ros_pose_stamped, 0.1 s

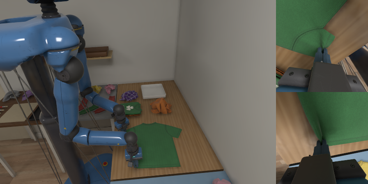R 306 -285 20, 7 -1 -100, 98 -19 7, 5. L 286 -13 22, 6 3 -100, -93 -35 -7, 5. Camera 204 -869 895, 20 83 -53, 96 -26 -5
right_pose: {position: {x: 0.3064, y: -0.2851, z: 0.0201}, orientation: {x: 0.772, y: 0.635, z: 0.023, w: 0.027}}
right_gripper: {position: 0.0046}
left_pose: {position: {x: 0.2857, y: -0.0135, z: 0.0219}, orientation: {x: -0.823, y: 0.568, z: -0.018, w: 0.028}}
left_gripper: {position: 0.0051}

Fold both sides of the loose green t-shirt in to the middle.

right_pose: {position: {x: 0.2940, y: -0.2785, z: 0.0209}, orientation: {x: 0.772, y: 0.634, z: 0.023, w: 0.027}}
right_gripper: {position: 0.0067}
left_pose: {position: {x: 0.2733, y: -0.0069, z: 0.0217}, orientation: {x: -0.823, y: 0.567, z: -0.018, w: 0.029}}
left_gripper: {position: 0.0067}
